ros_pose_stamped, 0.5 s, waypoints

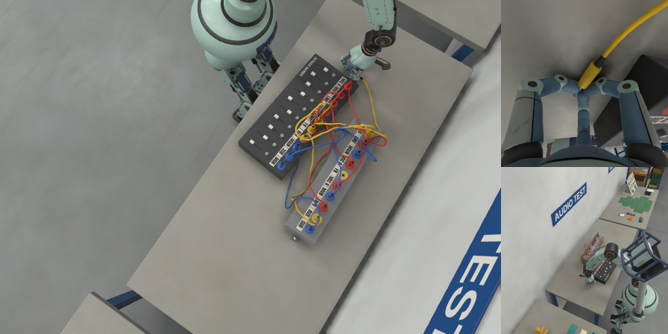R 398 48 850, -11 -13 -98, -40 -90 16, 3, tips 0 -16 131, 6 4 131, -5 1 131. Base. Camera 433 -694 2143, -11 17 -98, 84 54 0
pose: {position: {x: 0.3983, y: 0.0481, z: 0.8501}, orientation: {x: 0.975, y: -0.206, z: -0.043, w: 0.076}}
gripper: {position: 0.0026}
thumb: {thumb_x: 0.0000, thumb_y: -0.0156, thumb_z: 0.1305}
index: {index_x: 0.0056, index_y: 0.0040, index_z: 0.1315}
middle: {middle_x: -0.0053, middle_y: 0.0012, middle_z: 0.1310}
base: {forward: 0.0000, left: 0.0000, turn_left: 0.000}

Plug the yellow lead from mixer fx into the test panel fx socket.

pose: {position: {x: 0.4140, y: 0.0780, z: 0.8521}, orientation: {x: 0.940, y: -0.330, z: -0.052, w: 0.069}}
gripper: {position: 0.0000}
thumb: {thumb_x: 0.0000, thumb_y: -0.0146, thumb_z: 0.1305}
index: {index_x: 0.0016, index_y: 0.0010, index_z: 0.1295}
middle: {middle_x: -0.0013, middle_y: 0.0012, middle_z: 0.1290}
